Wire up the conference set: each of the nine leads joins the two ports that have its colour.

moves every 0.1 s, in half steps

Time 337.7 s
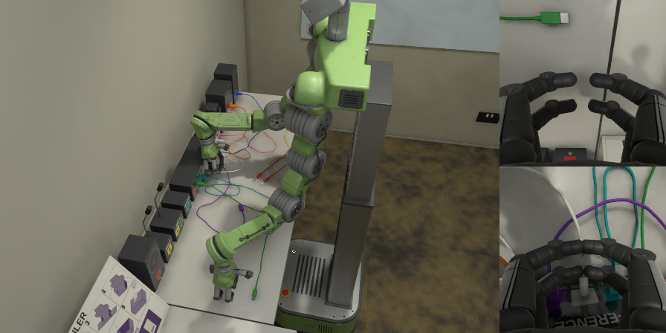C544 R450840595518596480477484404000t519495629i518505629m482508631r482493632e515777611 L468831444500600500477500403013t519515630i518485631m482485630r482515631e519786499

R482492505526500497500
R478492505523500496500
R473492508
R473492508
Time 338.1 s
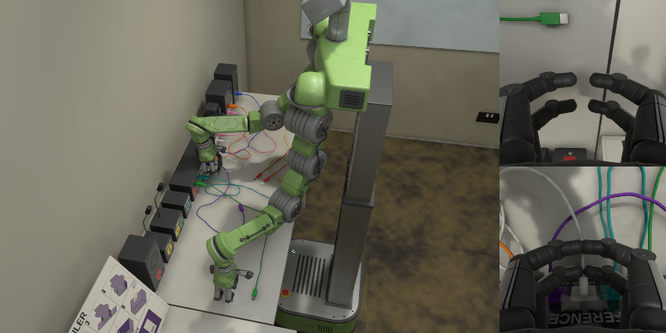C544 R449840595522597494476499403000t519495629i518505629m482508631r482493632e511774608 L468831444500600500477500403013t519515630i518485631m482485630r482515631e519786499

R475492509502500503500
hold
hold
hold
R471490509
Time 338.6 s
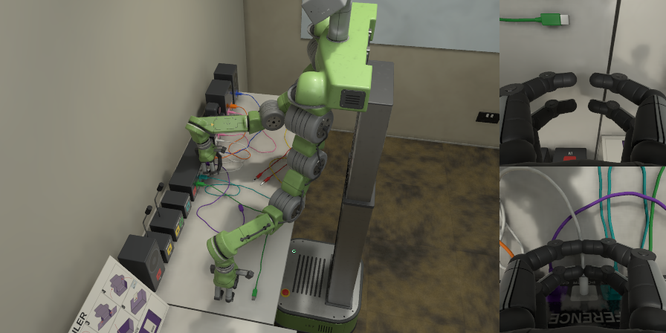C544 R449840595522597494476500403000t519495629i518505629m482508632r482493632e511774608 L468831444500600500477500403013t519515630i518485631m482485630r482515631e519786499

R467488511
R469486510
Rt500515490
R479490507i500477483r500527477
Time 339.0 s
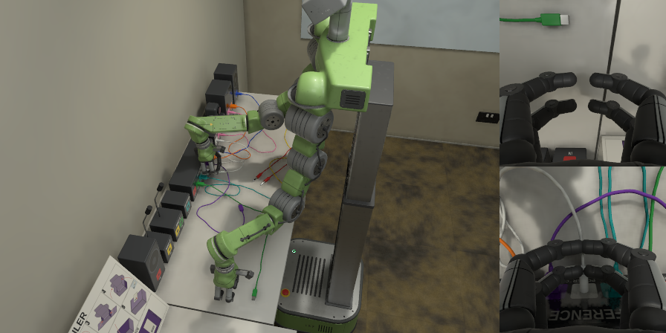C544 R448839595522597494476500403000t519495629i518505629m482508632r482492633e509773608 L468831444500600500477500403013t519515630i518485631m482485630r482515631e519786499

R487494505
R493496504t500514489
R497498504t500511492i500482487m500478483r500523482
Rt500506495i500488492m500483488r500517488
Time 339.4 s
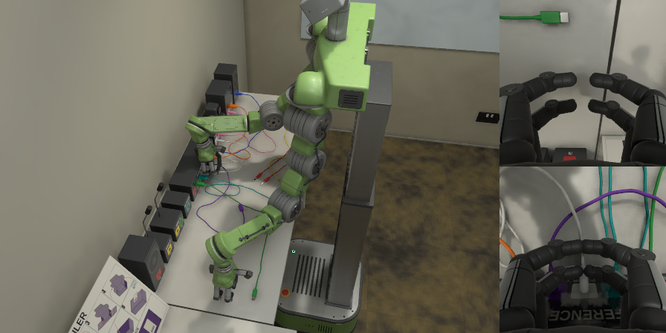C544 R448839595521598495477500403000t519495629i518505630m482509632r482493633e511774608 L468831444500600500477500403013t519515630i518485631m482485630r482515631e519786499

Rt500502497i500494496m500489492r500512492
Rt500498500i500501499m500495496r500506496
hold
Rt500499500r500505496
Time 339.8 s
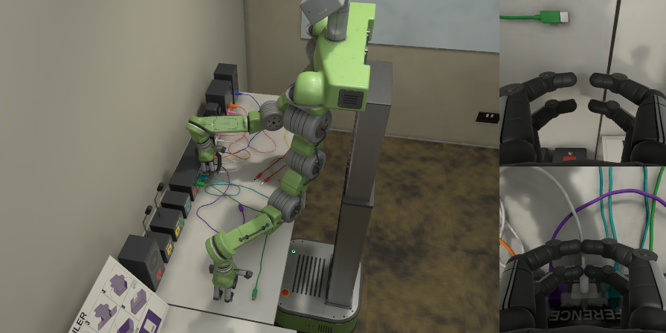C544 R448839596521598495477500403000t519493630i518506629m482509632r482493632e511774608 L468831444500600500477500403013t519515630i518485631m482485630r482515631e519786499

Rt500497500i500503500m500497497r500502497
Rt500493500i500507501m500502498r500497498
R497496502t500491501i500510502m500505499r500493499
Rt500494501m500506499r500492499
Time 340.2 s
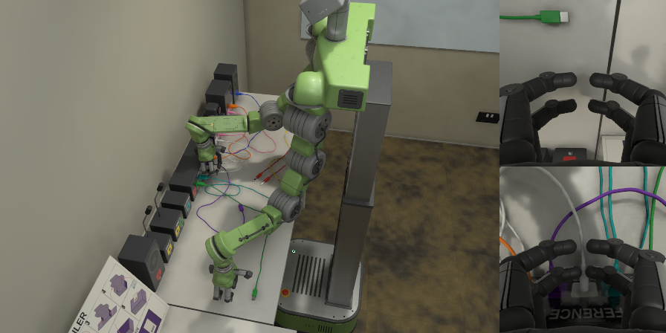C544 R448839596521598495476500403010t519486630i518512630m482510631r482491630e511774608 L468831444500600500477500403013t519515630i518485631m482485630r482515631e519786499

Rm500506500r500493500
Rm500506500r500494500
Ri500500499m500506501r500498500
Rt500501500i500499500
